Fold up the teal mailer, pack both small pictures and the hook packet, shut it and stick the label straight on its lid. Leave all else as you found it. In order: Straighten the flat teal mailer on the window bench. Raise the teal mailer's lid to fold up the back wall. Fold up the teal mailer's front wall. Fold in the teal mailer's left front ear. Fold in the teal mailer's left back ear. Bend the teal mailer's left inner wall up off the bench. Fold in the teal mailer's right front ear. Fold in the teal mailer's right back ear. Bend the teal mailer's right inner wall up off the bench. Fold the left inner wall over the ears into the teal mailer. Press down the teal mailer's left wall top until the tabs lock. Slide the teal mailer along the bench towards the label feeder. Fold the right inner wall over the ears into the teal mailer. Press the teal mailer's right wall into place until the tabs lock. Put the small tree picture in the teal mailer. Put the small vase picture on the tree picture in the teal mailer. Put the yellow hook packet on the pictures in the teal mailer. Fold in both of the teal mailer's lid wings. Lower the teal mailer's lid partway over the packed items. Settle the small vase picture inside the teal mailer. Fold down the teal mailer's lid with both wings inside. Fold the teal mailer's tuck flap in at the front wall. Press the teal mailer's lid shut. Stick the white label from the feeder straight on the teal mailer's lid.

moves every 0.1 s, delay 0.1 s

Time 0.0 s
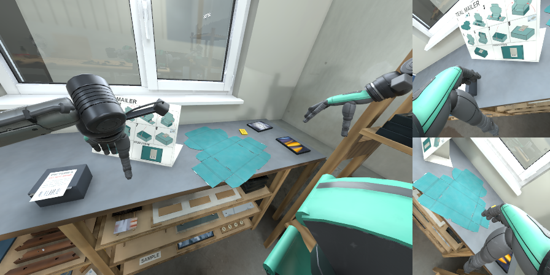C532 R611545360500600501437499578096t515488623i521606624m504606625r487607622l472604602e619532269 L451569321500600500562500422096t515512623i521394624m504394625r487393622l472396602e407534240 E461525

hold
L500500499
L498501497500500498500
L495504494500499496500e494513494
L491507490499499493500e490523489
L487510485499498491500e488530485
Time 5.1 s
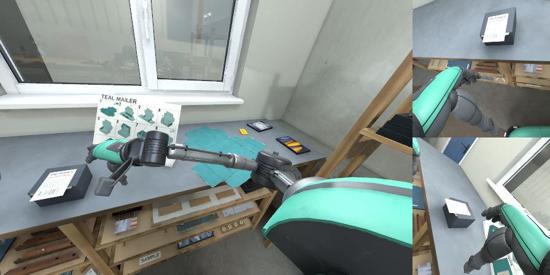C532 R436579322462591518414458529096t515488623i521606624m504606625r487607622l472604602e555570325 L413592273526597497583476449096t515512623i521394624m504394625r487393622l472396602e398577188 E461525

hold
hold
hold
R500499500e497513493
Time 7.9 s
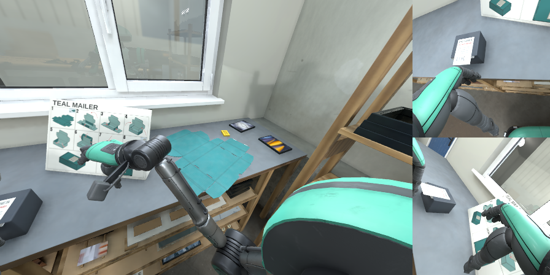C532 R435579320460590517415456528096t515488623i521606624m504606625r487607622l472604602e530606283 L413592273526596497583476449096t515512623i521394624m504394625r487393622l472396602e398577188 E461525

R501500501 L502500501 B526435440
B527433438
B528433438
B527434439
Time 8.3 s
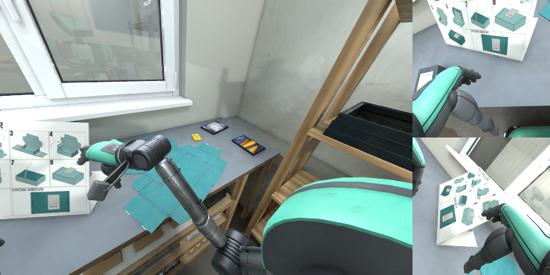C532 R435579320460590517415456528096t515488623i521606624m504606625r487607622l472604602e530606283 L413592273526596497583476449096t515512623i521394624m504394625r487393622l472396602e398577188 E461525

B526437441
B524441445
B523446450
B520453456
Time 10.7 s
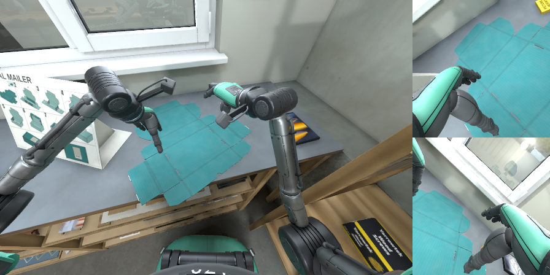C551 R512572343481590540455456578096t515488623i521606624m504606625r487607622l472604602e559599253 L465586323518597481528476407096t515512623i521394624m504394625r487393622l472396602e397570269 E503541

hold
hold
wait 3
Rt500498500i500503499m500501500
Rt500491496i500511495m500507497r500504498l500501499
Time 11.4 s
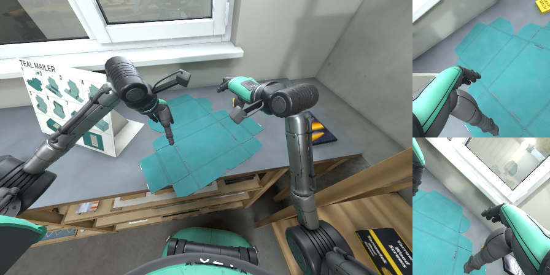C552 R518572343483590541459456580096t515488623i521606624m504606625r487607622l472604602e560599250 L470586325517597480523476406096t515512623i521394624m504394625r487393622l472396602e399570275 E506543

Rt500484491i500517490m500511493r500511494l499507495
Rt501480486i500519485m500519486r500515490l499511492
Rt502484487i500515488m500514489r500515489l498518484
Rt501491492i500509491m500510492
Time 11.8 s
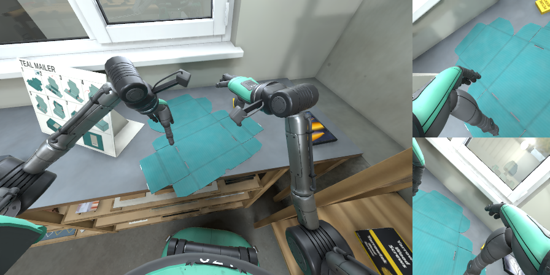C552 R518572343483590541459456580096t516469612i521624614m504622615r487619614l471612597e560599250 L470586325517597480523476406096t515512623i521394624m504394625r487393622l472396602e399570275 E506543

Rt497497497m500506495r500508493
Rt499499499i500501498r500506495
Rl499504496
Li499500500m500504500
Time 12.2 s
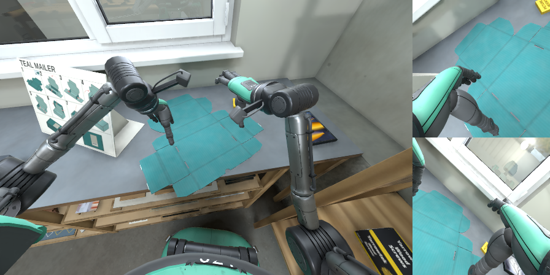C552 R518572343483590541459456580096t515464607i521630608m504630609r487630605l471620589e560599250 L470586325517597480523476406096t515512623i521394624m504394625r487393622l472396602e399570275 E506543

Rl499504496 Li498500500m500524497r500516501l500505503
Rl499503496 Li496500500m501551480r500544492l502529507
Li495500500m502555456r502562465l507558492
Lm502534457r503547448l507558463
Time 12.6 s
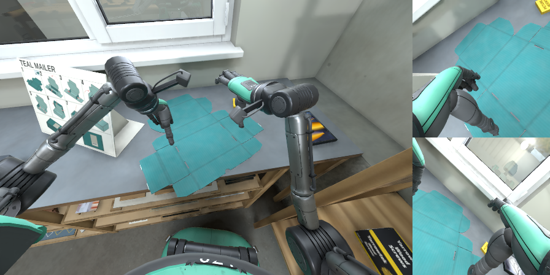C552 R518572343483590541459456580096t516464607i521630607m504630608r487631605l470624584e560599250 L470586325517597480523476406082t515512623i518395624m505434614r487426619l473415609e399570275 E506543

Lm501512474r502521458l504533452
Lm500502492l501507467
Lm500501495
R500500501 L500500500t500499501i500502501r500499496l500499496
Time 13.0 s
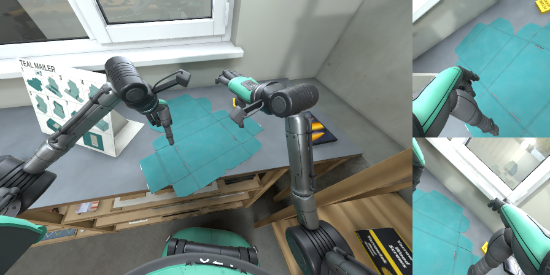C552 R518572343483590541459456580096t516464607i521630607m504630608r487631605l469625583e560599250 L470586325517597480523476406071t515512623i515396624m506456578r490460570l479461562e399570275 E506543

R502505516e514494510 L502505507t500493501i500507501e500497503
R504510536e530486522 L504511515t500489501i500512501e500493506
R507515550e537478529 L506515521t500486501i500512497r500500499e504495508
R508515553e524478529 L507516523i500511492
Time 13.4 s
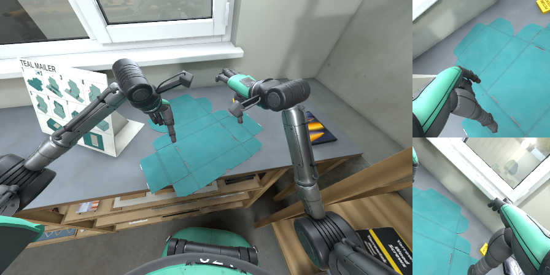C552 R519574352484590540459456580096t516464607i521630607m504630608r487631605l469625583e566597255 L471588329516597480523476406058t515505624i515407626m506457575r490459567l478461559e399569276 E506543

R507515552e517477528 L507517521500501500500i500511485
R507514552e508478527 L505518519t500499497i501510485
R508514552e500478527 L504520516500500501500t500495493i500503493
R507515552e499475528 L503523512t500489485i500502496
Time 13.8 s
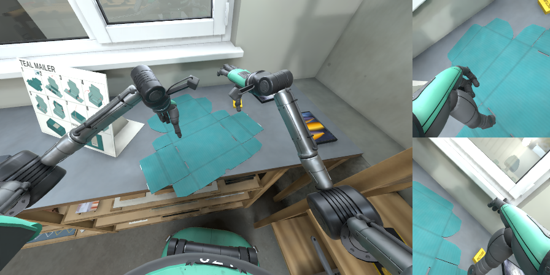C552 R522581374483590540459457580096t516464607i521630607m504630608r487631605l469625583e573587266 L474596337516596479522476406041t515496624i516422609m506457575r490460566l478461559e403570279 E506543

R506514553501501500500e500469530 L502525507t500489484
R501500501500500500500 L501496499500500500500t501492496i501505498m500500499r500500499
L500485496t500495504i501508498m500500497r500500497l501500498
Lt500491503i502511496
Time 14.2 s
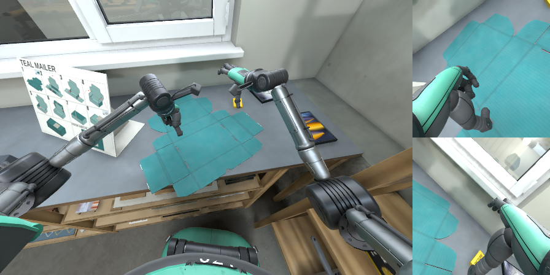C552 R523583379483590539459457581096t516464607i521630607m504630608r487631605l469625583e573584270 L475599339516596479523476406027t516483611i516425607m506457574r490460566l478461559e405572279 E506543

Lt500491498i501508497m500500497r500500497l501500497
Lt500493496i500504499m500500497r500500497
Lt500508495i498489504m500500503r500500502l500500502 B500501500
Lr500500502l500500502 B500509505
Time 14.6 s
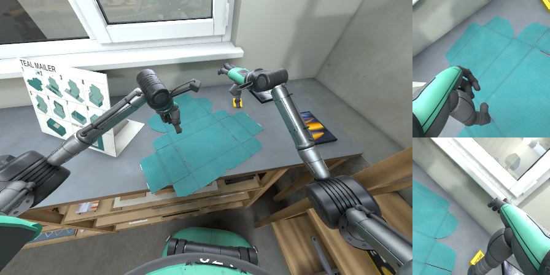C552 R523582379483590540459457580096t516464607i521630607m504630608r487631605l469625583e573584271 L474598339516596479523476406014t516474611i518434604m506457570r490460562l479461556e405571279 E506543

Lt500508497i499491502 B499521513
Lr500500502l500500502 B498531519
B498532519
Lt500500499l500500501 B498522513
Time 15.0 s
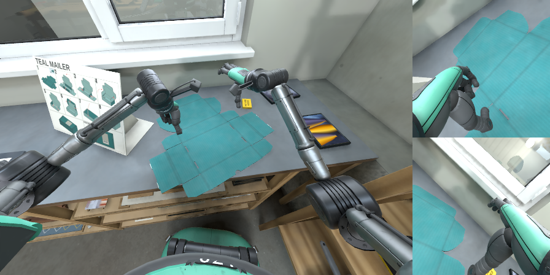C552 R523583379483590539459457580096t516464607i521630607m504630608r487631605l469625583e575584269 L474598339515596479523475406029t516483607i516423608m506457574r490460566l479461559e406571279 E506543

hold
hold
hold
hold
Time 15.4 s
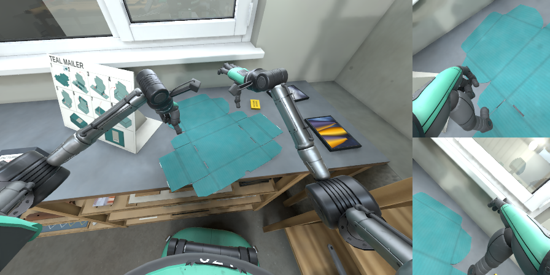C552 R523582379483590540459457580096t516464607i521630607m504630608r487631605l469625583e571584271 L474598339515596479523476406029t516483607i516423608m506457574r490460566l478461560e403571279 E506543

R495500500
hold
hold
hold
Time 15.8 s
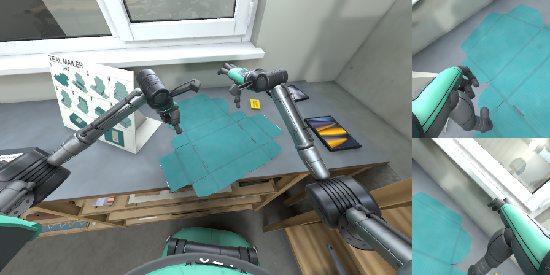C552 R523582379483590540459457580096t516464607i521630607m504630608r487631605l469625583e573584271 L474598339516596479523476406029t516483607i516423608m506457574r490460566l478461560e405571279 E506543

hold
hold
R511506510499501501500 L515506501500501500500
R523513520498501502500 L531513502500503500500
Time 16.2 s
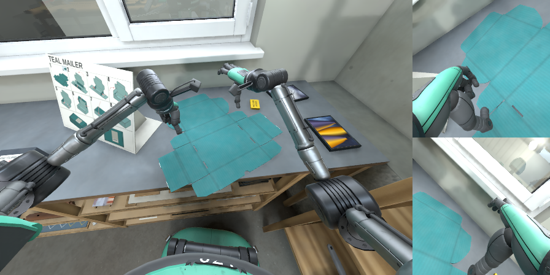C552 R523583379483590539459457580096t516464607i521630607m504630608r487631605l469625583e573584271 L474598339516596479523476406029t516483607i516423608m506457574r490460566l478461560e404571279 E506543

R532518526498501502500 L540517502500503500500
R532518526498502503500 L538518502500503500500
R530517525 L530524501
R529516525499502502500 L520528501501502500500
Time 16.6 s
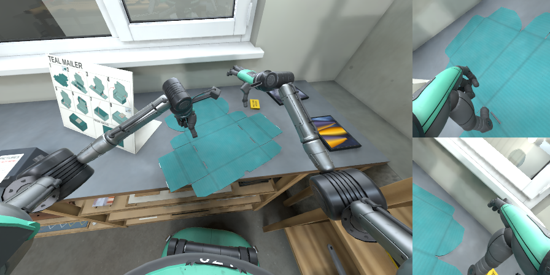C552 R535590390481591537462459583096t516464607i521630607m504630608r487631605l469625583e574580273 L489605339514596478518475405029t516483607i516423608m506457574r490460566l478461560e414575283 E506543

R529517525498502502500 L510520500
R527520523498502502500 L503508500
R519528516499501502500
R511534508
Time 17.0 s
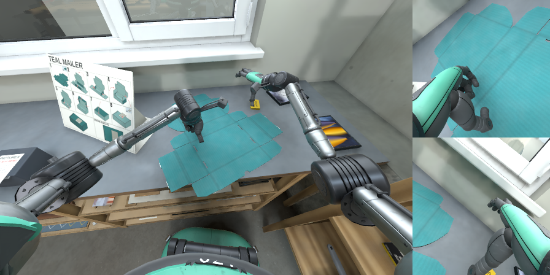C552 R546597399478591535465460584096t516464607i521630607m504630608r487631605l469625583e573573279 L493612340514597478517476405029t516483607i516423608m506457574r490460566l478461560e418577283 E506543

R504524503
R501509501
hold
hold
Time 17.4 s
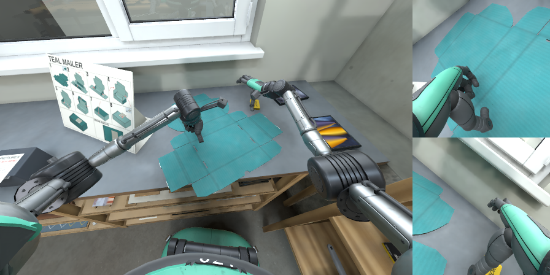C552 R548606401478591535465459584096t516464607i521630607m504630608r487631605l469625583e571572281 L493612340514597478517476404029t516483607i516423608m506457574r490460566l478461560e418578283 E506543

R500505499 L500505499
R500509498 L501510499
R500510499 L500512499
R501506500 L500509500
R500504500 L500505500
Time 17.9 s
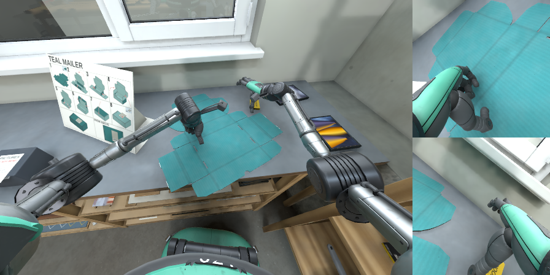C552 R548608401478591535465459584096t516464607i521630607m504630608r487631605l469625583e571573281 L493615340514597478517476404029t516483607i516423608m506457574r490460566l478461560e418578282 E506543

R500504499
hold
Rt499500500
L500500500
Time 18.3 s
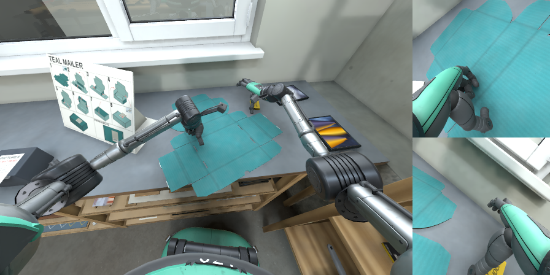C552 R548609401478591535465459585096t515464606i521630607m504630608r487631605l469625583e571573281 L493617340514597478517476404028t516483607i516423607m506457574r490460566l478461560e418579282 E506543

Rt499500499
hold
L500502500
L500503500i499500500
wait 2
R501501498 L500501499i499499501
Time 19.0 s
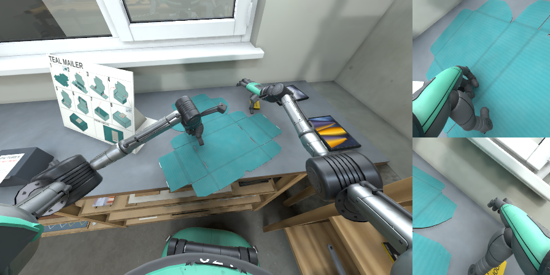C552 R548610401478591535465460585096t515464606i521630607m504630608r487631605l469625583e570572281 L493617340514597479517477404028t516483607i516423607m506457574r490460566l478461560e418579282 E506543

R503500495 L500500499
R506500491500502499500t500499500
R508501489500505497500 Li499499501
R508501488500506496500
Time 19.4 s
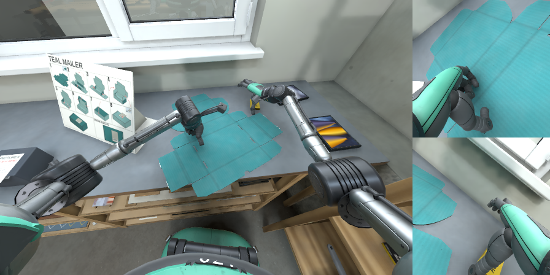C552 R550610398480592535467460585096t515464606i521630607m504630608r487631605l469625583e572575279 L493617340514597479517476404028t516483607i516423607m506457574r490460566l478461560e418579282 E506543

R508502489500506496500t500499500 Li499498501
R507502490500505497500
R507502491500505497500
R507502491500506496500
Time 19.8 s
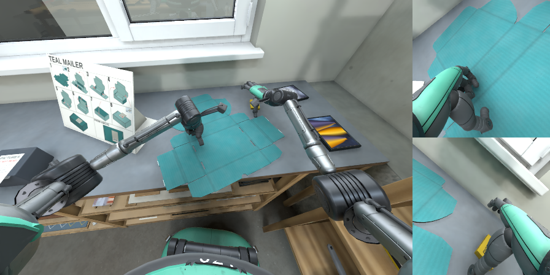C552 R553610394488592536472462588096t515464607i521630607m504630608r487631605l469625583e575580273 L493617340514597479517476404028t516483607i516423608m506457574r490460566l478461560e418579282 E506543

R506502491500506496500t500499499
R506502491500506496500
R506502491499506496500
R506502491499506496500 Li499497501
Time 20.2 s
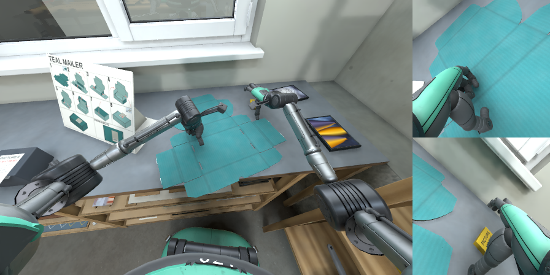C552 R556610391496593536477464590096t515464607i521630607m504630608r487631605l469625583e576584269 L493617340514597479517476404028t516483607i516423608m506457574r490460566l478461560e418579282 E506543

R506502490500506496500t498499499
R506502490500505496500
R506502490499505496500t498499498
R506502491499506497500
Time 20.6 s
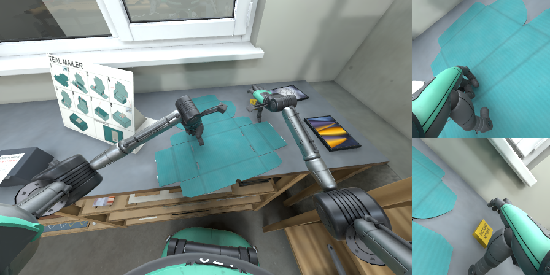C552 R559611387504593535483466592096t514464607i521630607m504630608r487631605l469625583e576587266 L493617340514597479517476404029t516483607i516423608m506457574r490460566l478461560e418579282 E506543

R505501491499506497500t500499498
R505501490499506496500t501498498
R505501490499505496500t502498498
R505501490499505496500
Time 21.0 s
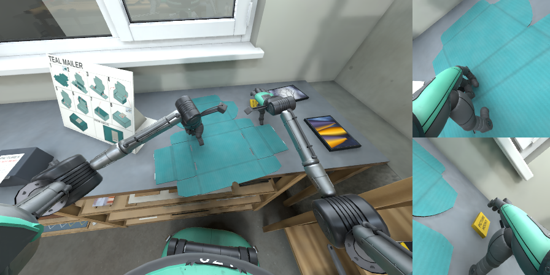C552 R561611382512594533489468594096t513464605i521630607m504630608r487631605l469625583e576589262 L493617340514597479517476404029t516483607i516423608m506457574r490460566l478461560e418579282 E506543

R505501490499506496500
R504501490499506496500
R504501490499506496500t501498498
R504501489499505496500t502498498
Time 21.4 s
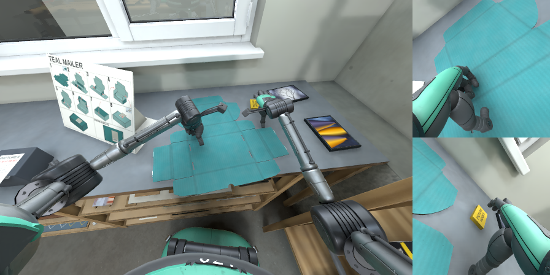C552 R564612378519593530495470595096t514464605i521630607m504630608r487631605l469625583e575591260 L493617340514597479517476404029t516483607i516423608m506457574r490460566l478461560e418579282 E506543

R504501489498505496500
R503501489498506496500t501497498
R503501491499505496500t501497498
R502501494499503498500
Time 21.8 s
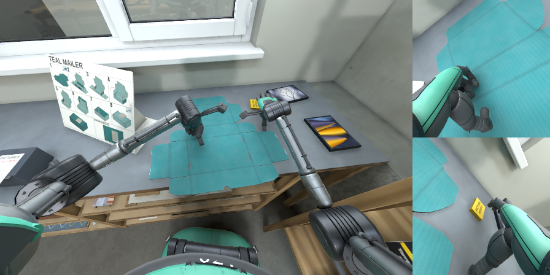C552 R565612374526593527501472596096t515463605i521630607m504630608r487631605l469625583e574593257 L493617340514597479517476404029t516483607i516423608m506457574r490460566l478461560e418579282 E506543

Li500498500
hold
Rt500498498
hold
Li499498501e505507495
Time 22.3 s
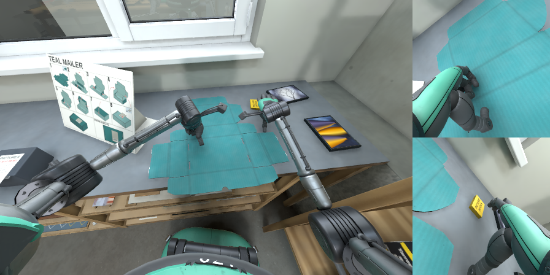C552 R566612372528593525503473596096t516463605i521630607m504630608r487631605l469625583e574594257 L493617340514597479517476404029t516483607i516422607m506457574r490460566l478461560e418579282 E506543

Le512517489
Rt499498498 Le517522485
Le520523483
Le517518485
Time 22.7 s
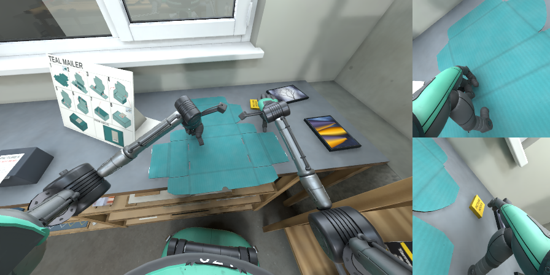C552 R566612372528593525503473596096t515463605i521630607m504630608r487631605l469625583e574594257 L493617340514597479517476404029t516483607i516422608m506457574r490460566l478461560e422584278 E506543

hold
hold
L500502500499500500500i500500501
hold
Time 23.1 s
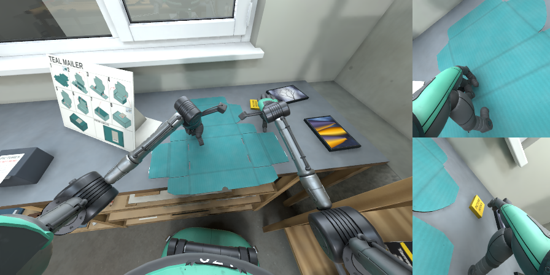C552 R566613373528593525503473596096t515463605i521630607m504630608r487631605l469625583e573594257 L493617340515597479517476404029t516483607i516422608m506457574r490460566l478461560e426589275 E506543

hold
R500491501 L500493500
R500481502 L500483501
R500475503t500499500 L500476502
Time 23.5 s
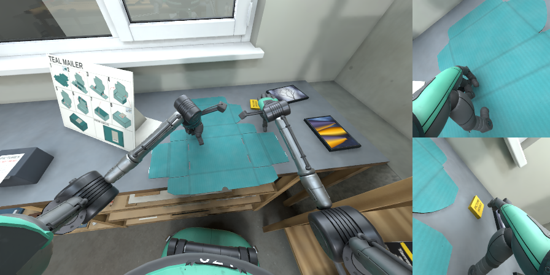C552 R566610373528593525503473596096t515463605i521630607m504630608r487631605l469625583e573593257 L493615340514597478518476405029t516483607i516422608m506457574r490460566l478461560e427588275 E506543

R498477499t500500501 L498477505i500501499
R488484483499500502500t500501501e502503495 L490483521499498499500
R478491465498500504500e501510482 L481488539498496499500
R472496455497501505500 L476491549498495498500
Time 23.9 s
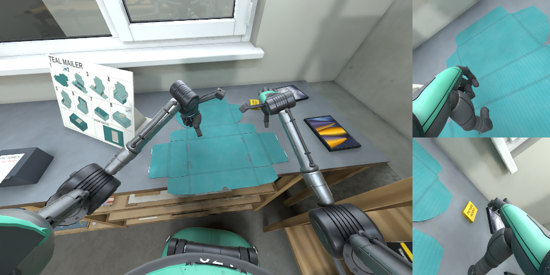C552 R563603369526593525503473596096t515463606i521630607m504630608r487631605l469625583e574592258 L491607346516596478519475405029t516483607i516423608m506457574r490460566l478461560e428586279 E506543

R470497453497501505500 L476492550498495498500
R470497453497500506500 L476493549499495498500
R470497453497500506500 L476493549499494498500
R471497453496500506500 L475493550499494498500
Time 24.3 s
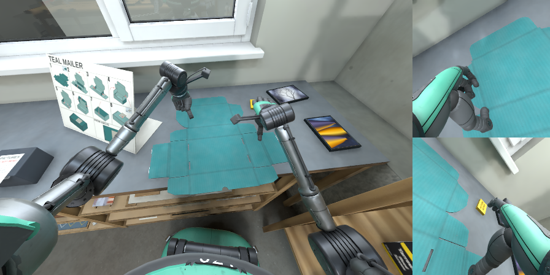C552 R551601350519596522505477597096t515464606i521630607m504630608r487631605l469625583e572598247 L481604366520595475525471408029t516483607i516423608m506457574r490460566l478461560e430578287 E506543

R471497453496500505500 L476497549498495498500
R470497453496500505500e494507477 L481512541496496498500
R470497453497501506500e498505479 L487526530494497498500
R471497453497501506500e497505479 L493523515495498499500
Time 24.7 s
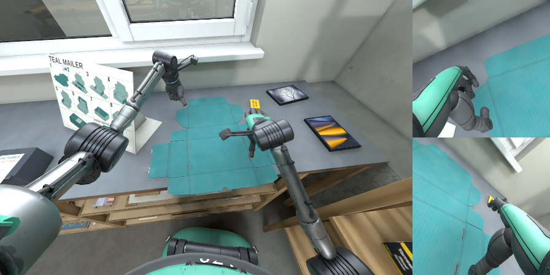C552 R538601330512598518507481598096t515464606i521630607m504630608r487631605l469625583e569602237 L473606384524593471529465411029t516483607i516423608m506457574r490460566l478461560e437567296 E506543

R472501455496500505500e494505477 L497510505
R477516464497500504500
R484530475498500503500
R492526487 L500501500
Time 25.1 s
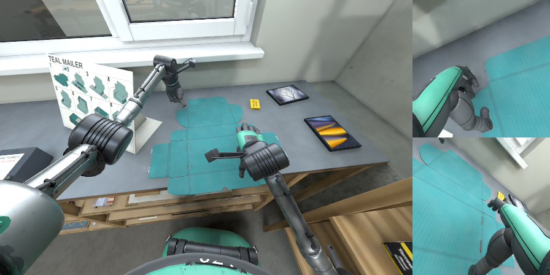C552 R528604314506599515509485598096t515464606i521630607m504630608r487631605l469625583e568604227 L472610387525591468530462413029t516483607i516423608m506457574r490460566l478461560e441563299 E506543

hold
hold
hold
hold
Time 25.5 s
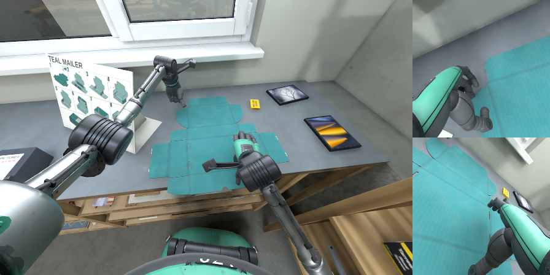C552 R527609312505599514509486599096t515464606i521630607m504630608r487631605l469625583e569604221 L472610387525592469530462413029t516483607i516423608m506457574r490460566l478461560e440563299 E506543

hold
R500505500 L500504500499500499500
R500510500 L500510500
R499513499 L500512500498500499500
R499511499 L500511500498500499500
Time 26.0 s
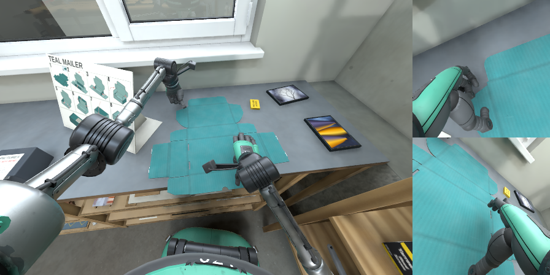C552 R527611312505599514509486599096t515464606i521630607m504630608r487631605l469625583e569604220 L472613387526591468530461413029t516483607i516423608m506457574r490460566l478461560e441563299 E506543

R500507498506500500500 L500506500
R501502496512500499500
R500499495515500498500
R500499495515500499500
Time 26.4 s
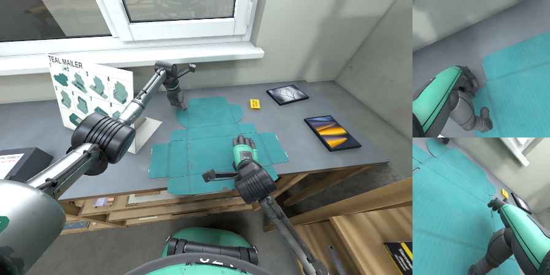C552 R527614312506597524508475597096t515463606i521630607m504630608r487631605l469625583e572603215 L472615387527590466530459414029t516483607i516423608m506457574r490460566l478461560e442562299 E506543

R499500497510500499500 L500500500
R500502498t501501501
R500503500
Rt501501502
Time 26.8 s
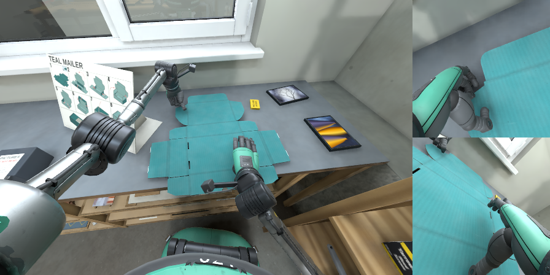C552 R527613311507594534508465593096t514463605i521630607m504630608r487631605l469625583e575601210 L472615387527590466530459414029t516483607i516423608m506457574r490460566l478461560e442562299 E506543

Rt501501502
Rt502501502 L501500499
L501500495
L501500490
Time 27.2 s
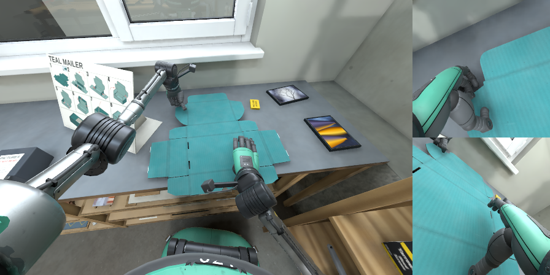C552 R527613311507594534508466594096t514463606i521630607m504630608r487631605l469625583e575601210 L472615386527590466530459414029t516483607i516423608m506457574r490460566l478461560e442562299 E506543

L501499487
L501499487
Rt502501501 L501499491
R501502501
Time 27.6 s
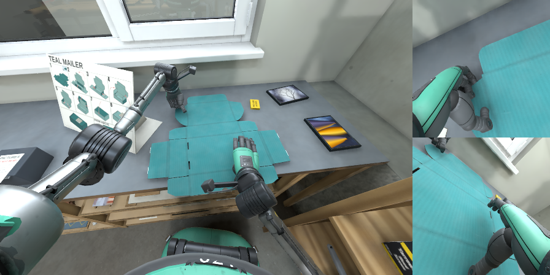C552 R527613311507594534508466594096t514463606i521630607m504630608r487631605l469625583e575601210 L472615381526590467530459414029t516483607i516421608m506456575r490460566l478461560e438568296 E506543

R501497501
R500492501 Lm500500499
R500488501 Li501502499
R500487500e501500505 Li501503499
